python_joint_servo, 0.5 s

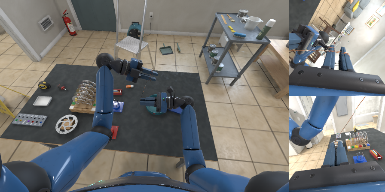R joints -3 6 103 87 -86 109, 471 25 1091, 3 100 -4, 100 -3 0, 8. L joints -4 29 107 73 -101 -110, 534 -27 1214, 0 -94 -34, 43 -31 85, 16. Torso joints 725. Base. Camera 104 3 1642, 59 2 -81, 4 -100 0
right.servo_j([-0.047, 0.097, 1.805, 1.512, -1.507, 1.907])
right.gripper.move(0.008)
left.servo_j([-0.074, 0.503, 1.870, 1.270, -1.770, -1.915])
left.gripper.move(0.016)
torso.move(0.725)
base.move(0.000, 0.000, 0.000)

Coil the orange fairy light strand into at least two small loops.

right.gripper.move(0.000)
